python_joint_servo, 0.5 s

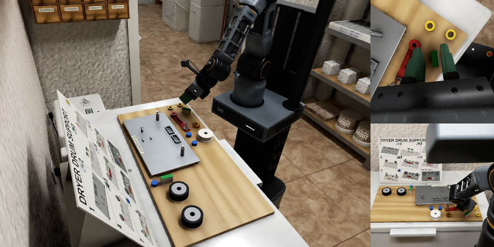R joints -6 1 143 -60 41 -60, 375 -78 88, 24 -55 -80, -91 -41 1, 28. Torso joints 458. Camera 1056 629 657, -57 -58 -58, -74 67 6
arm.servo_j([-0.098, 0.009, 2.488, -1.055, 0.723, -1.051])
arm.gripper.move(0.028)
torso.move(0.458)

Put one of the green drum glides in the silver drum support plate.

arm.servo_j([-0.095, 0.087, 2.502, -1.162, 0.683, -0.907])
